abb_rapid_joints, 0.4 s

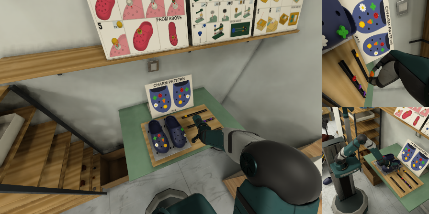R joints -61 39 114 -34 -37, 367 544 954, 55 24 -80, -3 96 27, 11, tips 15 28 124, 16 65 126, 6 43 71. Torso joints 671. Base. Head 70 50. Camera -34 245 1618, 22 60 -77, 94 -34 0
MoveAbsJ [-61.3,38.6,114.1,-34.1,-37.4], vmax, fine, tool0;
g_MoveTo 10.8;
Set_thumb [15.2,28.3,124.2];
Set_index [15.6,64.8,125.6];
Set_middle [6.3,43.4,70.5];
Set_torso [670.6];
Set_base [0.0,0.0,0.0];
Set_head [69.9,50.1];

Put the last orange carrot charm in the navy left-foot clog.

MoveAbsJ [-62.2,32.9,126.9,-44.9,-36.8], vmax, fine, tool0;
g_MoveTo 0.0;
Set_thumb [15.9,31.7,123.7];
Set_index [15.8,62.0,124.9];
Set_middle [6.2,43.3,70.3];
